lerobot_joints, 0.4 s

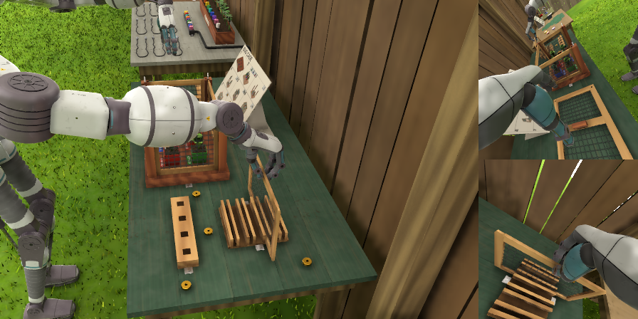R joints 82 53 -89 70 66 -38 30, 863 -448 207, 7 1 -100, 100 -1 7, 3, tips 21 46 153, 34 69 155, 9 69 155. L joints 51 60 -35 83 102 -85 -69, 641 455 276, 0 0 -100, -17 99 0, 119, tips 22 14 152, 30 -130 154, 6 -130 154. Torso joints 564. Base. Camera 570 -1377 939, 18 79 -58, 98 -20 3
{"right_j1.pos": 82.4, "right_j2.pos": 52.6, "right_j3.pos": -89.2, "right_j4.pos": 70.2, "right_j5.pos": 66.1, "right_j6.pos": -37.9, "right_j7.pos": 29.6, "right_grip.pos": 2, "right_thumb_x.pos": 21.2, "right_thumb_y.pos": 45.5, "right_thumb_z.pos": 153.0, "right_index_x.pos": 33.5, "right_index_y.pos": 68.5, "right_index_z.pos": 154.9, "right_middle_x.pos": 8.6, "right_middle_y.pos": 68.6, "right_middle_z.pos": 154.6, "left_j1.pos": 50.9, "left_j2.pos": 60.1, "left_j3.pos": -35.1, "left_j4.pos": 82.6, "left_j5.pos": 101.6, "left_j6.pos": -84.9, "left_j7.pos": -69.4, "left_grip.pos": 100, "left_thumb_x.pos": 21.6, "left_thumb_y.pos": 13.6, "left_thumb_z.pos": 151.9, "left_index_x.pos": 29.9, "left_index_y.pos": -129.7, "left_index_z.pos": 153.6, "left_middle_x.pos": 5.8, "left_middle_y.pos": -130.2, "left_middle_z.pos": 154.5, "t1.pos": 563.9, "forward.pos": 0.0, "left.pos": 0.0, "turn_left.pos": 0.0}

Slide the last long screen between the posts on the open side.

{"right_j1.pos": 85.0, "right_j2.pos": 53.7, "right_j3.pos": -90.1, "right_j4.pos": 72.3, "right_j5.pos": 66.7, "right_j6.pos": -39.8, "right_j7.pos": 30.2, "right_grip.pos": 0, "right_thumb_x.pos": 23.3, "right_thumb_y.pos": 63.9, "right_thumb_z.pos": 147.0, "right_index_x.pos": 31.8, "right_index_y.pos": 59.4, "right_index_z.pos": 151.7, "right_middle_x.pos": 7.9, "right_middle_y.pos": 59.5, "right_middle_z.pos": 150.5, "left_j1.pos": 50.8, "left_j2.pos": 60.2, "left_j3.pos": -35.1, "left_j4.pos": 82.6, "left_j5.pos": 101.7, "left_j6.pos": -84.9, "left_j7.pos": -69.4, "left_grip.pos": 100, "left_thumb_x.pos": 21.6, "left_thumb_y.pos": 13.6, "left_thumb_z.pos": 151.9, "left_index_x.pos": 29.9, "left_index_y.pos": -129.7, "left_index_z.pos": 153.6, "left_middle_x.pos": 5.8, "left_middle_y.pos": -130.2, "left_middle_z.pos": 154.5, "t1.pos": 563.9, "forward.pos": 0.1, "left.pos": 0.0, "turn_left.pos": 0.0}
